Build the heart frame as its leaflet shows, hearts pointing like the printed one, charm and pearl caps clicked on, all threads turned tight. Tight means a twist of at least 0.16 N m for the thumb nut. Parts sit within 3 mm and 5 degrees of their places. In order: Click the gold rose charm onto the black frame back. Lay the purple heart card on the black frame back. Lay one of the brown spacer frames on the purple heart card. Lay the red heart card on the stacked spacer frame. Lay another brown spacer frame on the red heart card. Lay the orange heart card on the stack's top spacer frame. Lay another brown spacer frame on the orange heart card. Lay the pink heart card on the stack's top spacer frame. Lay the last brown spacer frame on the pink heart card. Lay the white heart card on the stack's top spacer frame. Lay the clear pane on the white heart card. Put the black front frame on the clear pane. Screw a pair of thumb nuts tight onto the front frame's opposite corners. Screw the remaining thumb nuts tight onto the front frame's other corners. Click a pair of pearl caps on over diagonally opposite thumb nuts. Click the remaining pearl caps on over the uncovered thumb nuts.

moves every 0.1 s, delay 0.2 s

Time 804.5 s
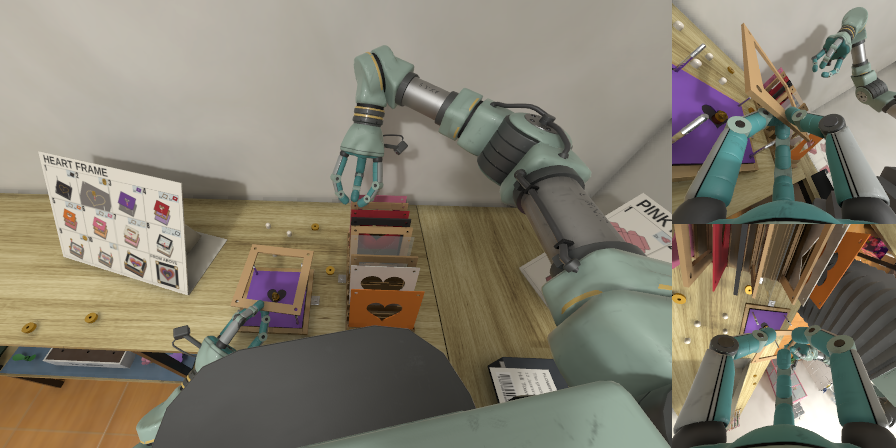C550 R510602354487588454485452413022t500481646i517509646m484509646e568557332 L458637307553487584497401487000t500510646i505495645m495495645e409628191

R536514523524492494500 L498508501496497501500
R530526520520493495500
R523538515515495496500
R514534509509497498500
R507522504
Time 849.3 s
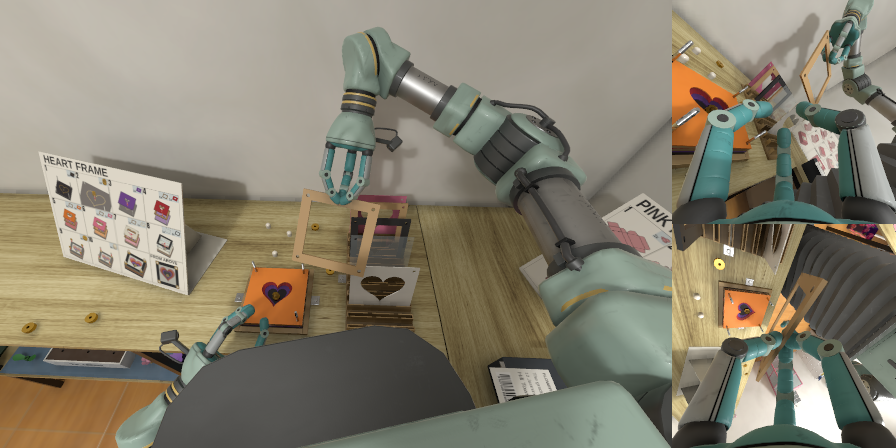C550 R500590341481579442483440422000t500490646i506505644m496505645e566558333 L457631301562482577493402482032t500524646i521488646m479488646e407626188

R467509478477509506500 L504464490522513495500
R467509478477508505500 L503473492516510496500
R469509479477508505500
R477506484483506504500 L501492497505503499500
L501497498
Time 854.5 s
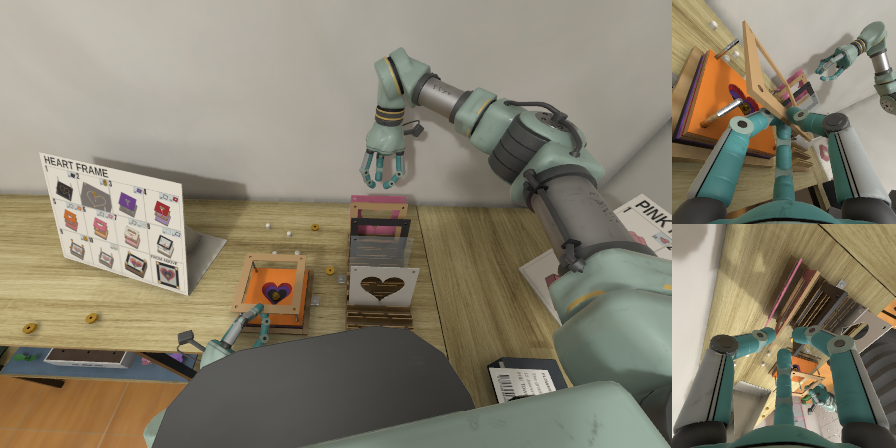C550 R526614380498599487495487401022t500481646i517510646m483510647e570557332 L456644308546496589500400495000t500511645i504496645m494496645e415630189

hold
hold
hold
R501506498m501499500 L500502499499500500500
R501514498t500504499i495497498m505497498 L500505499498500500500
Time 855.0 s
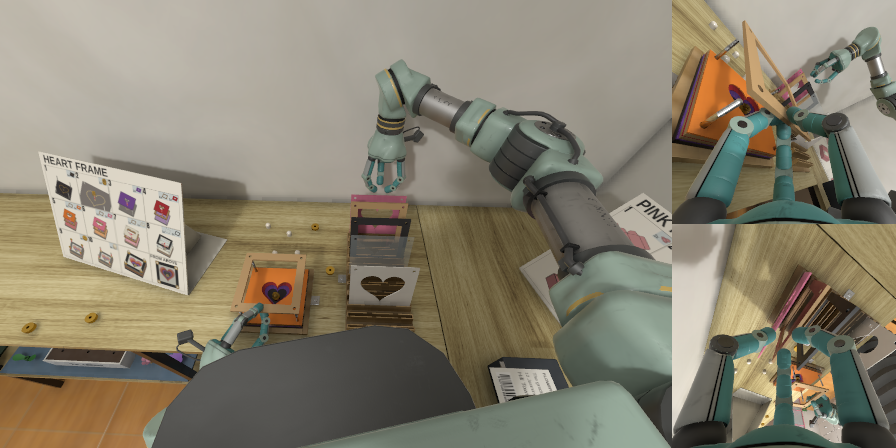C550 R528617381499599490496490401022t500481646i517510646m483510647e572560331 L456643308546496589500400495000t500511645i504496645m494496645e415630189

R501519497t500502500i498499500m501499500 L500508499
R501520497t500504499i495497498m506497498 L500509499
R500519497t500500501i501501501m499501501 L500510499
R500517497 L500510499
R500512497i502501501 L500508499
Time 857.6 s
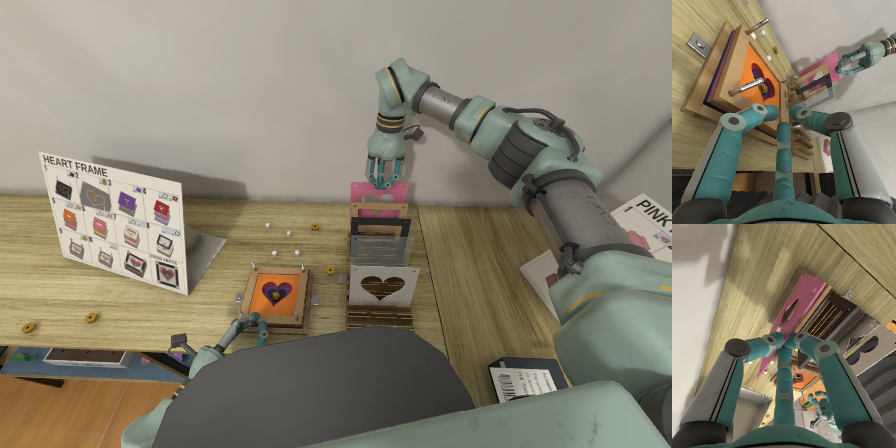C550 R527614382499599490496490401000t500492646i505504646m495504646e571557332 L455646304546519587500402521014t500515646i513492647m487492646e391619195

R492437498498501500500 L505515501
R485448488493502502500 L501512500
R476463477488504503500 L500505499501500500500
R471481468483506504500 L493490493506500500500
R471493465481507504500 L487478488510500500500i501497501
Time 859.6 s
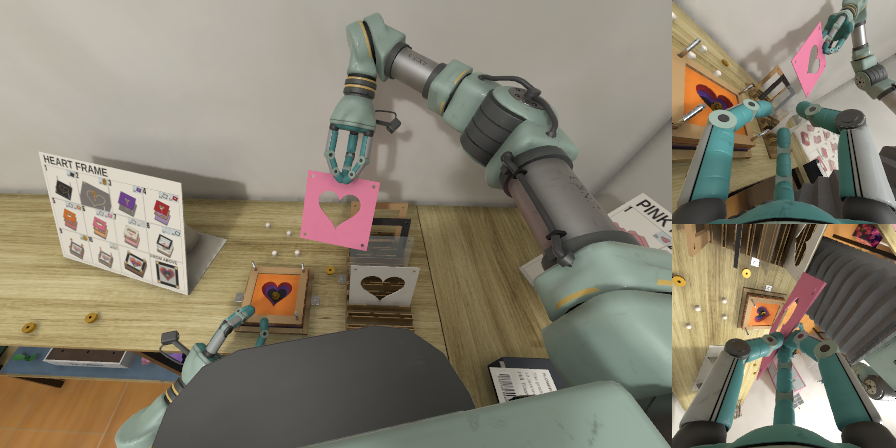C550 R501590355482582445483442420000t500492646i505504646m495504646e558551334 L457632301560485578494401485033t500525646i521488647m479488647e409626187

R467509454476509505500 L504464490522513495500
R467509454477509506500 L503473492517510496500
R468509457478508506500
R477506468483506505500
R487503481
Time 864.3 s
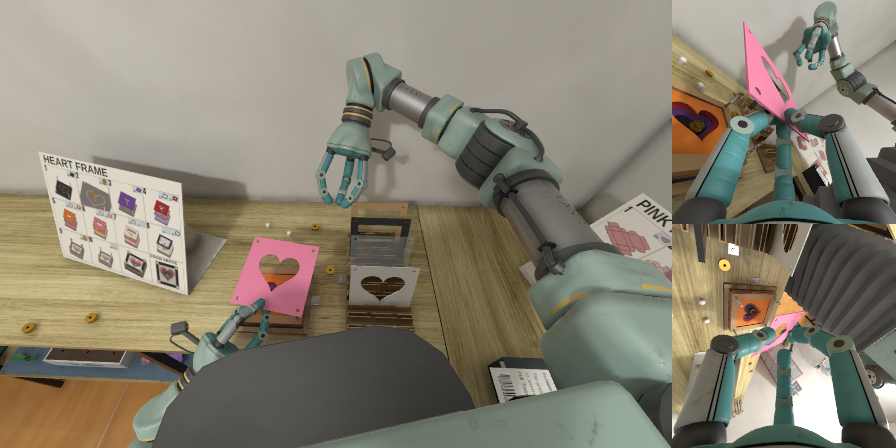C550 R501599351479577440482436425023t500480647i516509647m483510647e560559333 L460631305559480579494402479000t500508645i505496646m495496645e415630190

R537511530524491494500 L493524504489491503500e497499499
R537511530524491494500 L494521503490492502500e496499500
R537511530524491494500 L496514502
R536513529524492495500
R531525524520493496500 L499503500
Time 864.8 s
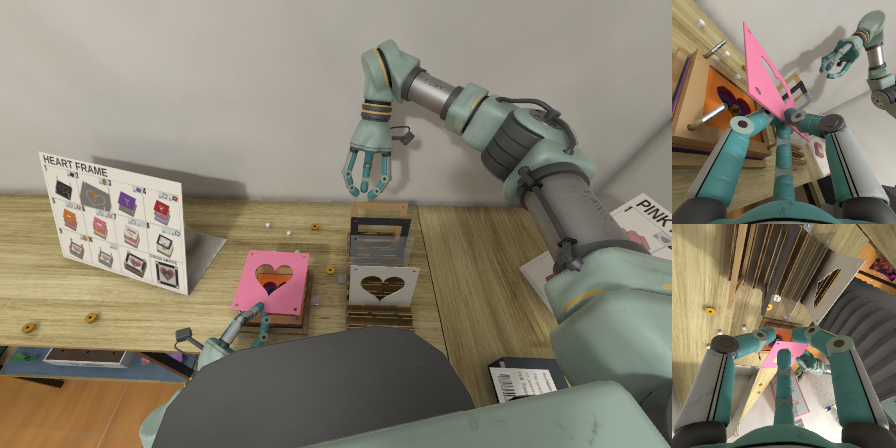C550 R516604363492593465488464408023t500480647i516509647m483510647e569556332 L457641308549494587499400494000t500508645i505496646m495496645e415630189

R524537518516495497500
R514534510
R507522505
R503508502502499499500
R501502499
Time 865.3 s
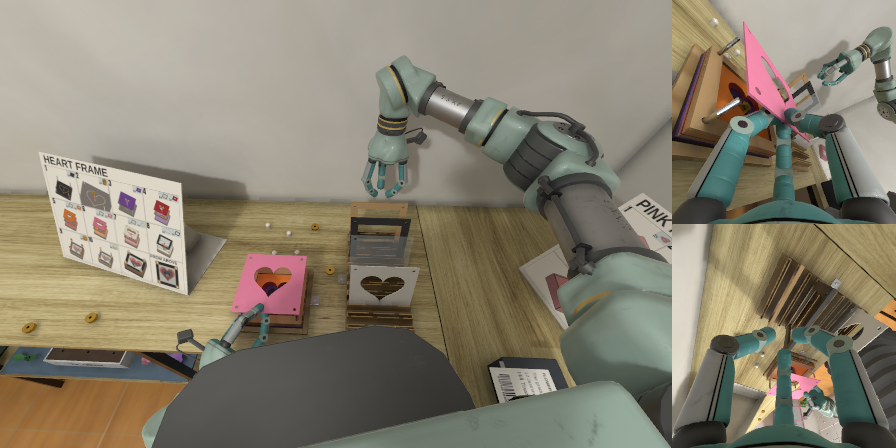C550 R527615373499599488495488401023t500480647i516509647m483510647e577560330 L456643308546497589499400497000t500508645i505496646m495496645e415630189

hold
hold
hold
hold
hold
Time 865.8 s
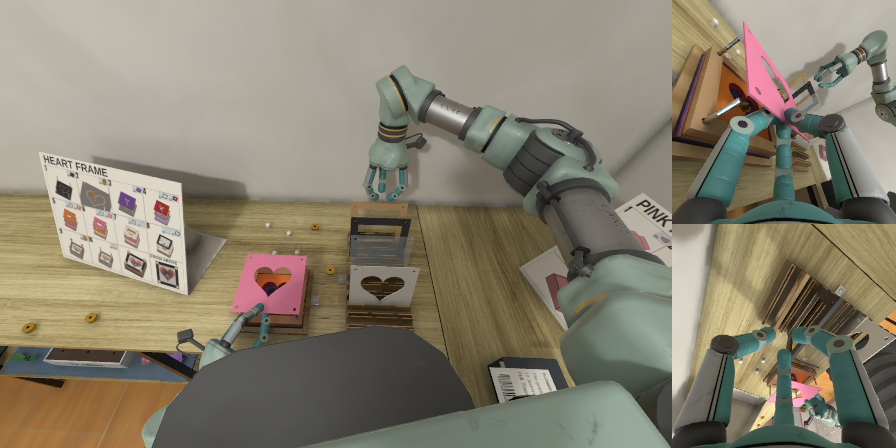C550 R528617374500599490496490401023t500480647i516509647m483510647e578562330 L456643308546497589499400497000t500508645i505496646m495496645e415630189

R499499499
hold
hold
R500498499
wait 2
R500506498 L500502499500500501500
R500514498 L500506500
R500520497 L500509500
R500520497 L500510500
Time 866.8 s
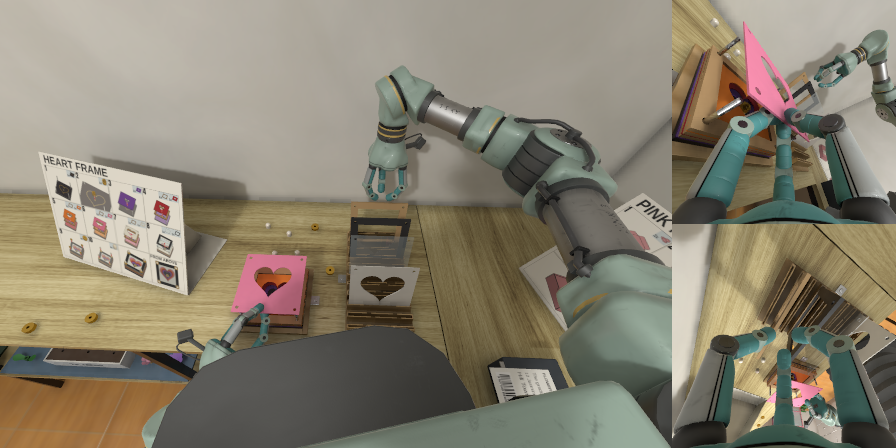C550 R528618374500599490496490401023t500480647i516509647m483510647e577562330 L456644308546498589500400497000t500508645i505496646m495496645e415630189

R500519497 L500510499
R500517497 L500510499
R500512497
L500504499
hold
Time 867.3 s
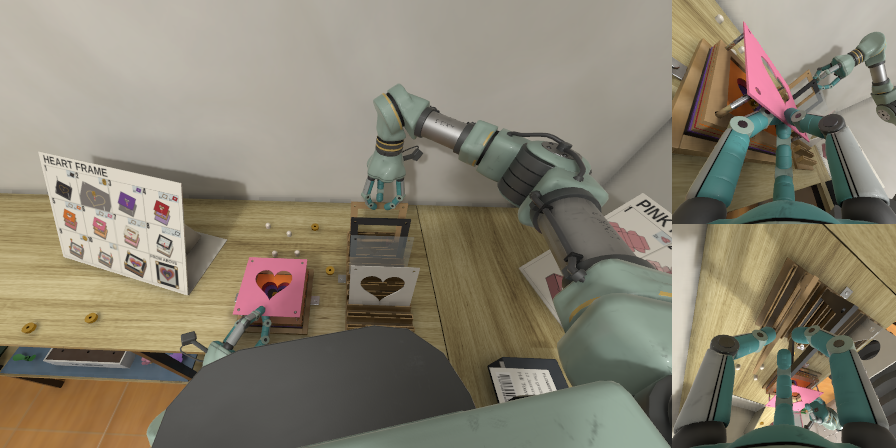C550 R528626373500599490496490401023t500480647i516509647m483510647e577567329 L456648308546498589500400497000t500508645i505496646m495496645e418631189

hold
hold
hold
Rt500506500i495497500m504497500 L500504499494499500500t500488494i485509490m515509490
L500508498489499500500t500499500i499500500m501500500
Rt500506500i495497500m505497500 L496508491488500500500t500501500i501499500m499499500
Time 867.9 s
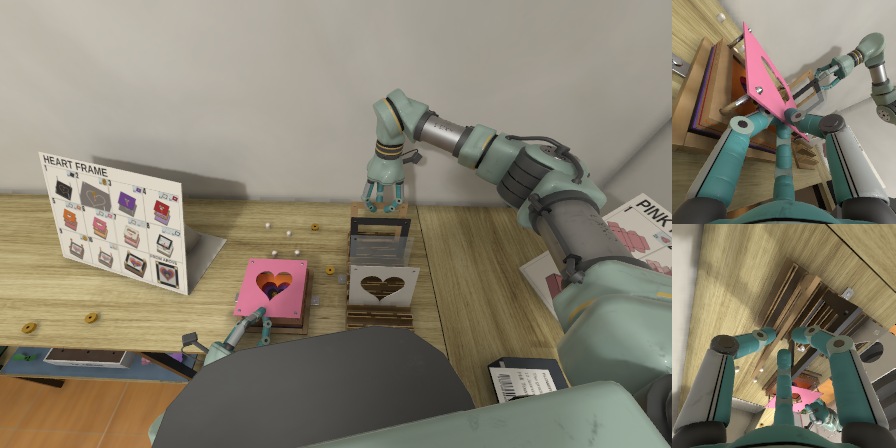C550 R528627373500599490496490401022t500480647i516509647m483510647e577568329 L456649308546498589500400498000t500508646i505496646m495496645e419631189

Rt500506500i495497500m505497500 L491505483492500500500t500502499i502499499m498499499
Rt500506500i495497500m505498500 L488502476t500503499i503499499m497499499
Rt500501499i495497499m505497499 L487499474
Ri494496499m505497499 L491493479496500500500i503498500m498499500
Ri496497499m505496499 L494488487493500501500i503498501m497499501
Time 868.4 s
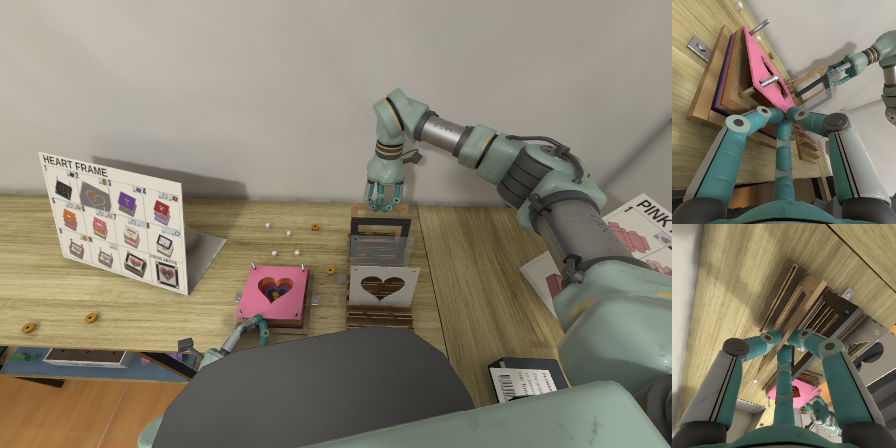C550 R528627373500599490496490401008t500488648i510506648m490507647e578568329 L454652304546508588500400509005t500512646i508495646m492495645e411627187

Ri500499499m504497500 L500481498490500501500t500501501i503499501
R500495500t500507497i494495496m505496497 L504478508489500500500
R499476503t500516492i482489488m516490488 L511481519491500500500m498499501
R499454506t500524486i473484478m525485478 L517489525
R497435507t500525484i471483475m527484475 L517501521
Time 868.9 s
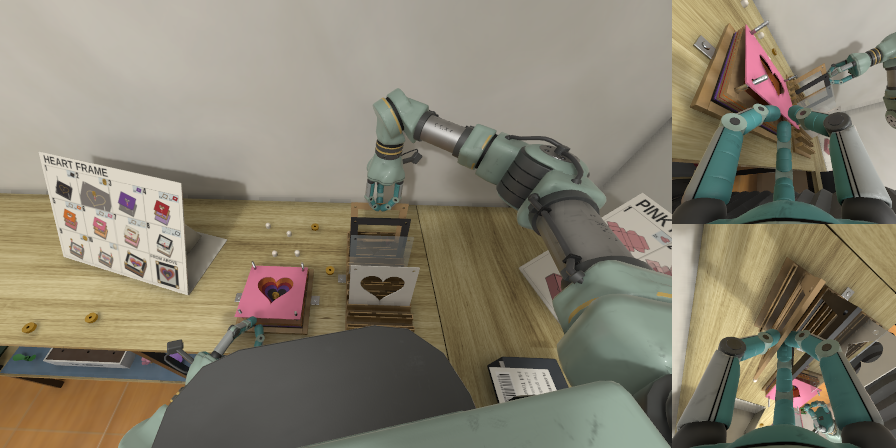C550 R528627373500599490496490401003t500487647i507504647m494504647e577568329 L453647302546517587501402519011t500514647i512493646m489493646e397620188

R496426505m527484476 L514511513
R494422503e488454506 L508517505
R491423500e484453505 L504518501
R485432493495502501500 L501514500
R478445485489504503500 L499506498501500500500
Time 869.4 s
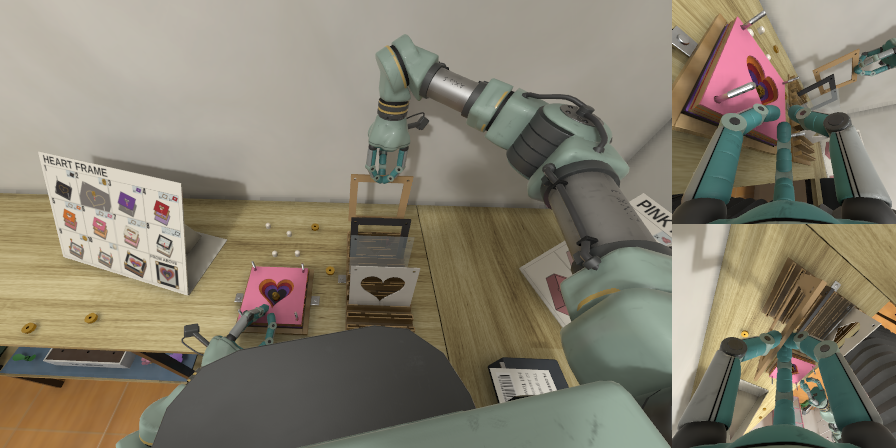C550 R526603375500599490496490401000t500489646i505504646m495504646e576554331 L458649308546520587501403522012t500514647i512493647m488493647e390621202

R471466474483506504500 L493489493506500500500
R468483469480507505500 L487476488510500500500i501498500
R475495473484506503500 L488474488510500500500
L492482491
L497491495
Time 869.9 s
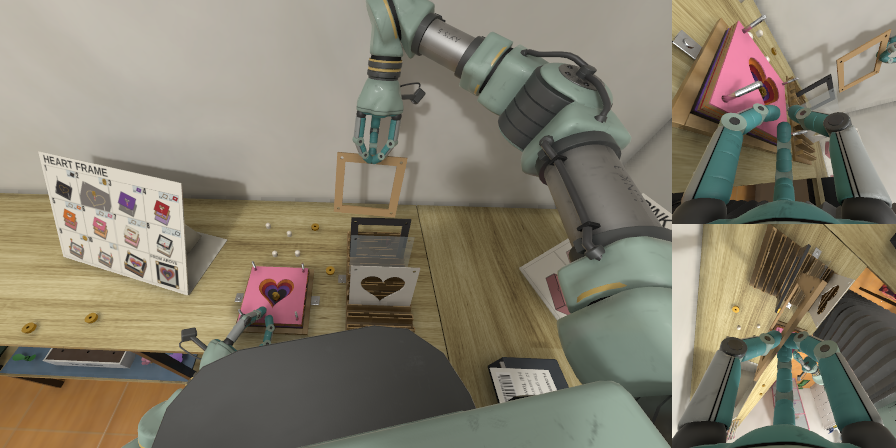C550 R517587368495596474491474404000t500489646i505504646m495504646e568542332 L456647306546515587501401517013t500514647i512493646m488493647e395623196

hold
hold
hold
R490502487493502502500 L502489496507504498500t500504500i503498500m496498500
R480505476486505504500 L503479493514508497500t500510500i508495500m491495500
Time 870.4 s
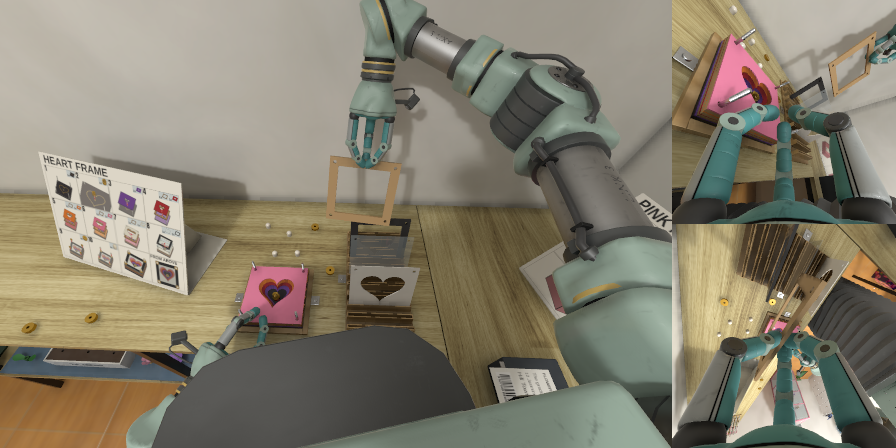C550 R514587365493595469489468406000t500489646i505504646m495504646e565543333 L455644305546511588501401512013t500514647i513492646m488493647e398622191

R471507466481507505500 L503471490519512495500i508496500
R468508463478508506500 L503467488522513495500
R466508462477508506500 L503466488523514495500
R466509462477509506500 L503465488523514494500
R466509461477509506500 L504464489523514494500
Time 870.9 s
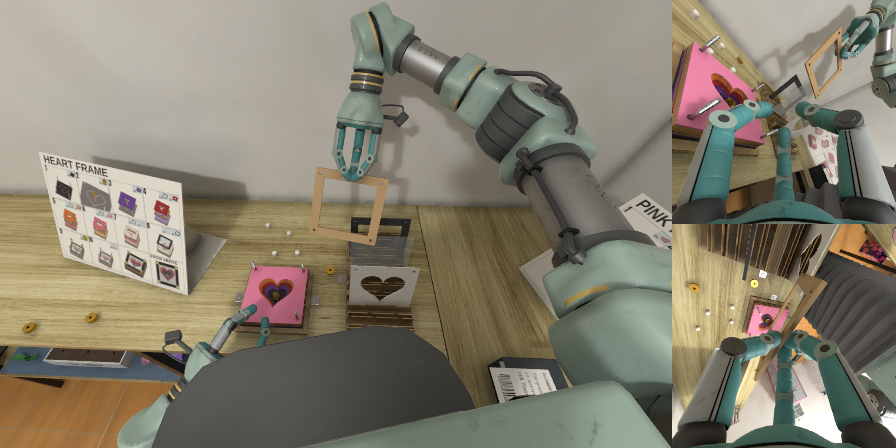C550 R505589356486587452485450415000t500489646i505504646m495504646e563548334 L456635303556493582497400494032t500524647i520488646m479488647e408626186

R466509461477509505500 L504464489523514494500e501509518
R466509460476508506500 L505464489523514494500e497508522
R466509460476508506500e483553492 L504466490522513495500
R467509460476508506500e483557488 L503475492516510496500
R469509462478508505500 L502485495
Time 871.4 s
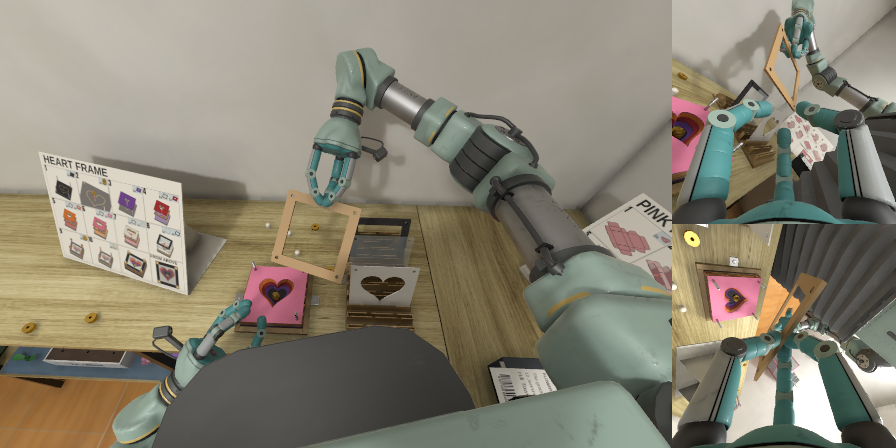C550 R492592341473567431481426436000t500489646i505504646m495504646e558563333 L458622298568466565486407466033t500524647i521488646m479488647e412629190

R478506472484506504500 L501493497
R487503483
L501498499501500500500
R499499496498501501500
hold
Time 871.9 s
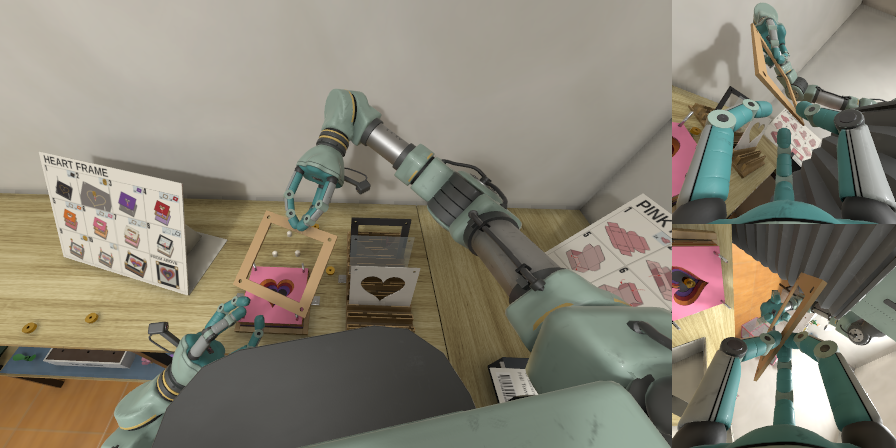C550 R482595329464548420481412456000t500489646i505504646m495504646e553581329 L459617296571458556481412458033t500524647i521488646m479488647e411630194

hold
R501499499
L502498500t500495500i497502500m504502500
L508494506499501501500i496502500
L514489512499502501500t500495500i496502500m505503500
L518485515t500495500i496502500m505503500
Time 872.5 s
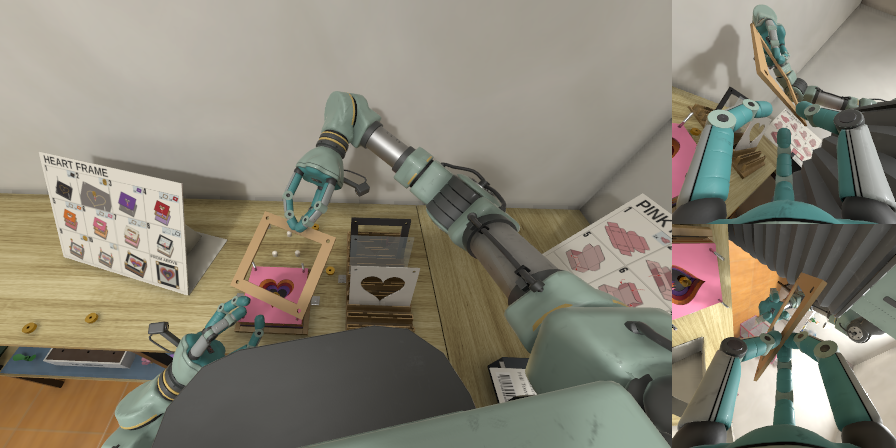C550 R481595329463547420481412457000t500489646i505504646m495504646e552583328 L459617296571457556481412457031t500523647i521488646m479488647e411630194

L519485514t500495500i496502500m505503500
L514489509t500495500i496502500m505503500
L509493504t500495500i496502500m505503500
Lt500495500i496502500m505503500
Lt500495500i496503500m505503500
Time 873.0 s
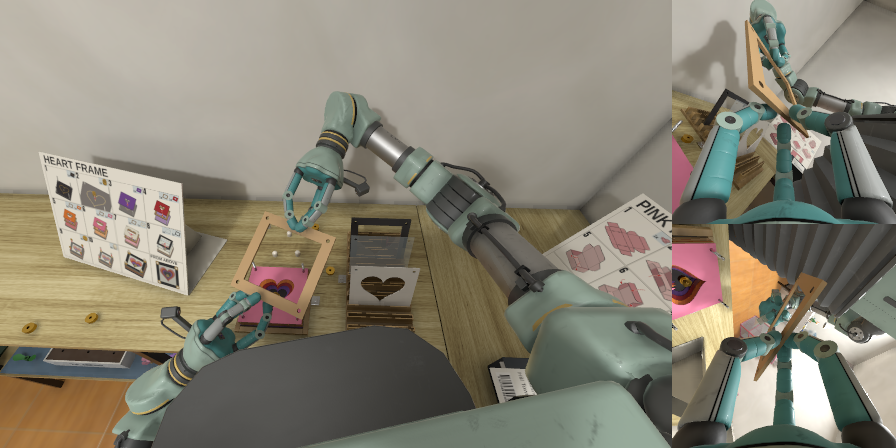C550 R481595329463547420481412457000t500489646i505504646m495504646e552583328 L464613301573458555481411458016t500515647i515491647m486492647e412632199

Lt500500499i496503500m500501500
Lt500500499i495503500
Li495503499
Li494504499m500500499
Lt500495498i494504497m506504497
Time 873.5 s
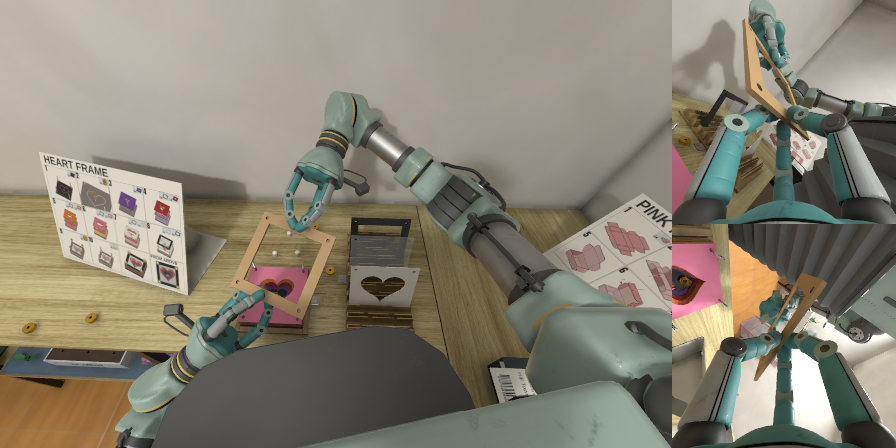C550 R481595329463547420481412457000t500489646i505504646m495504646e552583329 L465612302573459555481411458008t500513647i510494647m490494647e412632200

Lt500486493i484510489m518510489
Lt500478487i476516479m526515480
Lt500476485i474517476m527516477
Rt500518490i478487483m521487484 Li474517476
R501500499t500506497i492495495m508495495 L500500499
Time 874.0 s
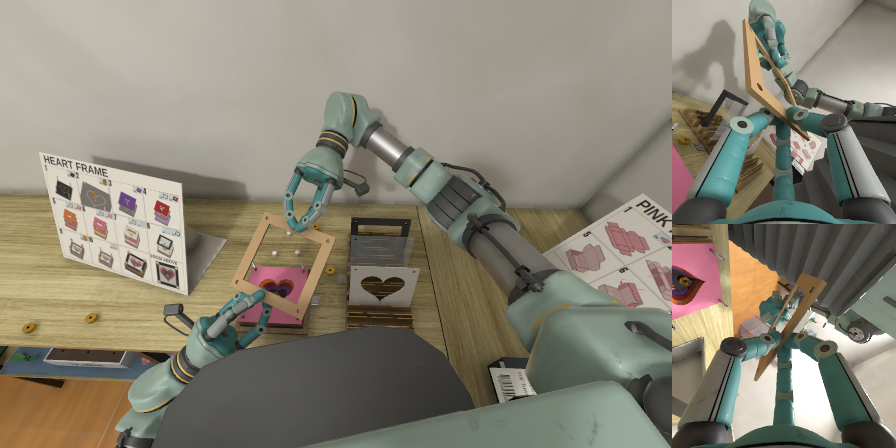C550 R481595329463547420481412457000t500489646i505504646m495504646e552583328 L465612302573459555481411458000t500511646i505496646m494496645e412632200

R500501499t500499500i501500500m499500500 L500502500
R500503500t500498500i502501500m498501500 L499503500
R500503502t500498499i502501499m498501499 L499505501499500500500
R507497511502499499500t500497499i503502499m497502499 L497511501496497501500
R516491518505498499500t500493499i509504500m492504500 L496518502493494502500
R525492515511496497500t500493500m492504501 L494524503490491503500
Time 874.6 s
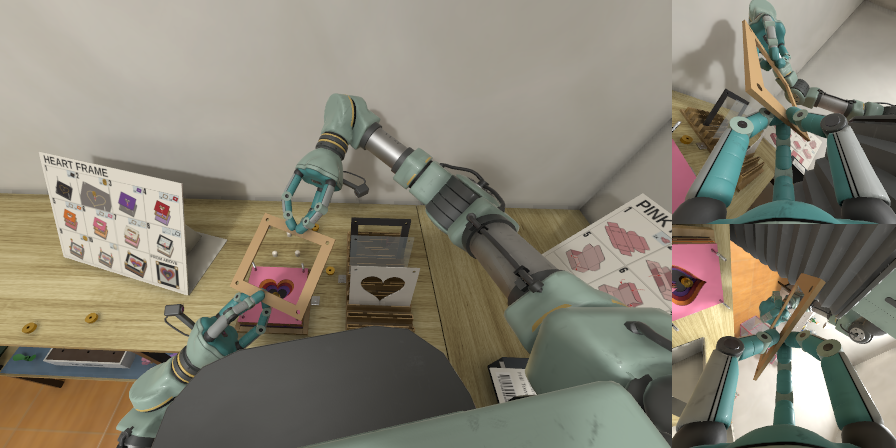C550 R481596329463547420481412457006t500485646i508505646m492505646e552583328 L465613302573459555481411459000t500511646i504496645m494496645e412633200

R531498506516494496500 L494526504489489503500
R535505496520493495500t500501501 L494526504488489503500
R536508491523492495500 L494526504488489503500
R536509489524491495500m499500500 L494526504488489503500
R536510489524491494500 L493527504488488503500
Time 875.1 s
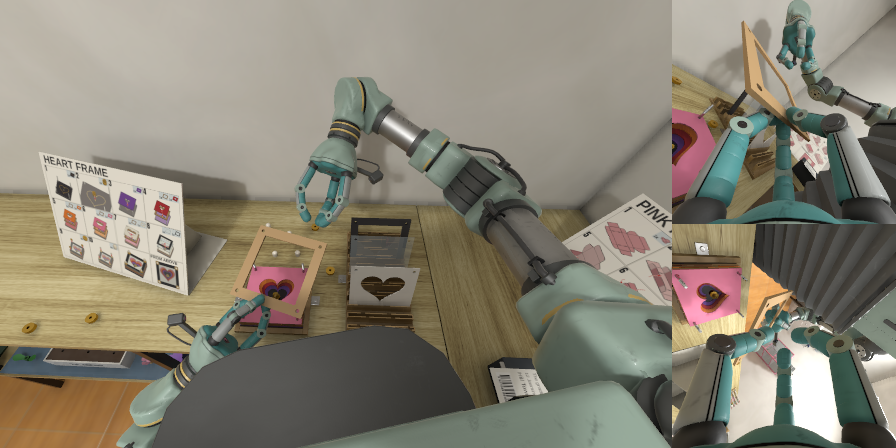C550 R491596333470561427480421442022t500479647i516509646m484509647e558575331 L462623304566469568488406469000t500511646i504496645m494496645e414632195

R535511489523491494500 L493527504488488503500
R535511488523491494500 L493527504488489503500
R535511488523491494500e532496493 L494526504489489503500
R536511488524491494500 L494526504489490503500
R536511488524491494500 L494524503490490502500
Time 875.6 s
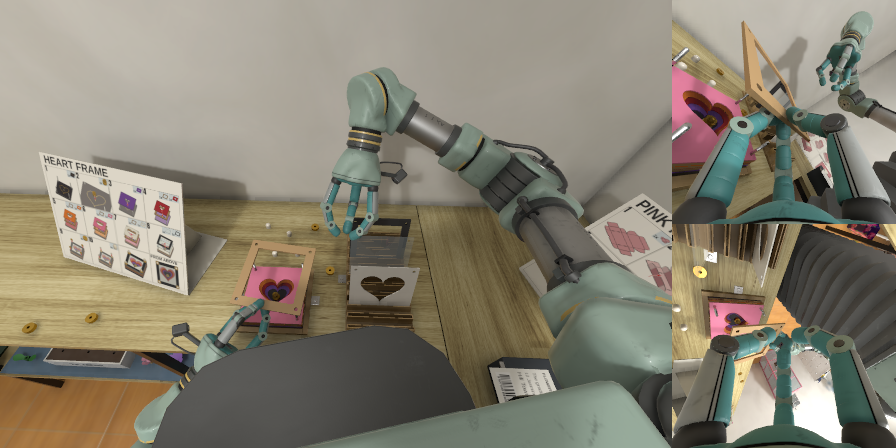C550 R505601330483583447484444419022t500481647i516509646m484509647e572572329 L459634306556483581495402483000t500511646i504496645m494496645e417631190

R536511488524491494500 L495521503491491502500
R535511488523491495500 L496515502
R534514488523492495500 L498508501496496501500
R529526490519493496500
R522537492515495496500
